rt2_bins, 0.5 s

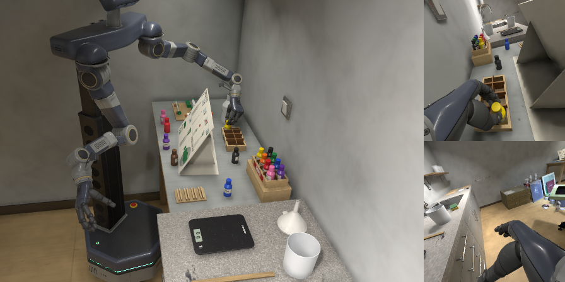R 358 -559 141, 76 7 -64, 9 -100 0, 96, tips 15 -12 123, 21 106 124, 4 106 125, -13 107 122, -28 104 102. L 460 379 88, -23 -30 -92, -77 64 -2, 16, tips 15 -31 125, 24 -62 126, 6 -63 125, -10 -43 56, -22 -42 51. Base. Camera 1037 -1272 1067, -32 78 -54, 91 41 6

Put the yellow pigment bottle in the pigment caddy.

0 128 128 128 128 128 128 0 128 128 128 128 128 128 128 128 128 128 128 128 128 128 128 128 128 128 128 128 128 164 128 136 129 128 119 128 128 120 128 128 129 131 128 129 130 128 128 128
